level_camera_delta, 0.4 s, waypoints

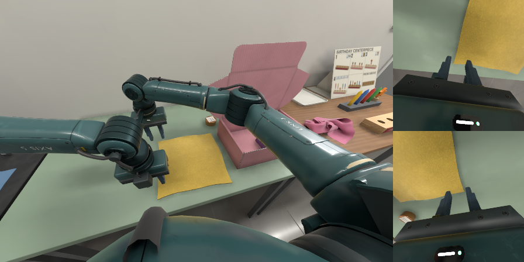R -159 367 378, 5 100 7, -97 7 -22, 34. L -123 368 189, 3 99 13, 98 -6 21, 34. Base. Head -16 42. Camera 1234, 0 67 74, 100 0 0

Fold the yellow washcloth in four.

R499500500500500500500 L499500500500500500500 B500492500
